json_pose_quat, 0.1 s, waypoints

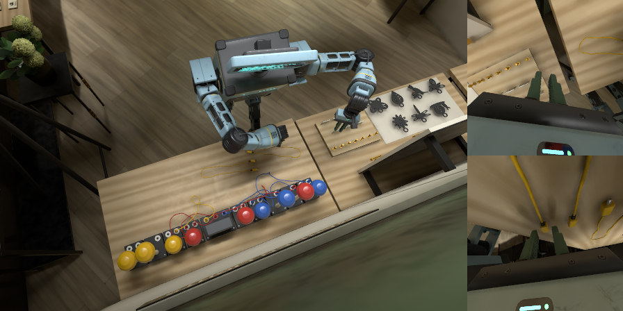R 297 -32 829, -23 -60 -77, 94 -35 0, 28. L 401 396 1004, 17 -9 -98, -52 -86 -1, 16. Base. Camera 832 -354 2208, -33 13 -94, 26 97 5
{"right": {"position": [0.297, -0.032, 0.829], "rotation": [0.194, 0.772, 0.536, -0.280], "gripper": 0.028}, "left": {"position": [0.401, 0.396, 1.004], "rotation": [0.022, 0.959, -0.267, 0.093], "gripper": 0.016}, "base": [0.000, 0.000, 0.000]}

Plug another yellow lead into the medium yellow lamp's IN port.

{"right": {"position": [0.295, -0.038, 0.816]}, "left": {"position": [0.402, 0.396, 1.003], "rotation": [0.020, 0.960, -0.263, 0.093]}, "base": [0.000, 0.000, -0.001]}
